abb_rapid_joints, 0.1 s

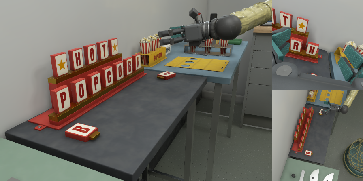R joints 81 43 85 129 -3 74 92, 760 -36 182, 97 19 -17, 19 -98 0, 112. Torso joints 604. Camera 254 782 320, 59 -73 -35, -78 -62 -2
MoveAbsJ [81.3,43.5,85.0,128.7,-3.1,74.4,92.0], vmax, fine, tool0;
g_MoveTo 111.6;
Set_torso [603.9];

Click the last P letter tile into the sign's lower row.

Stop;
